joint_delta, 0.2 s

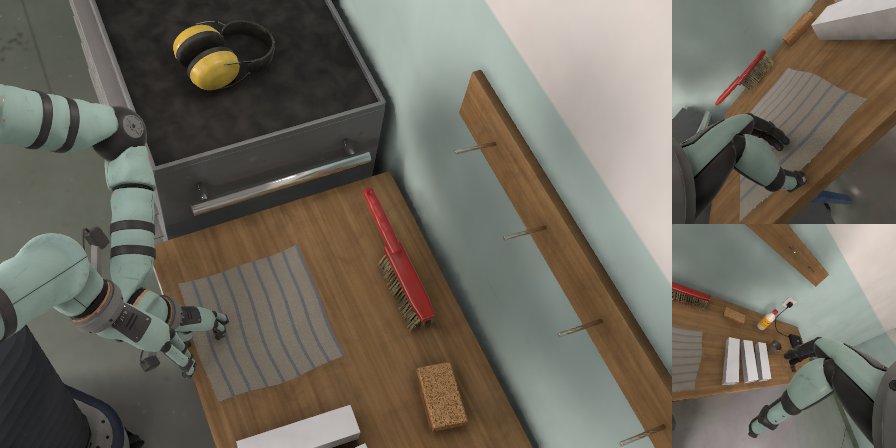R joints 128 26 -103 92 -112 75 -106, 460 80 1214, 0 0 -100, 100 0 0, 81, tips 13 -10 103, 18 89 104, 3 90 105. L joints 35 45 -67 102 48 -108 147, 415 244 838, 0 0 -100, -71 -70 0, 42, tips 13 -14 105, 18 -68 106, 4 -68 105. Torso joints 364. Camera 760 -220 2244, -13 48 -87, 92 38 7

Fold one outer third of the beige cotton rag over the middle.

L499499499498497503500504t500504500i500499500m500501500
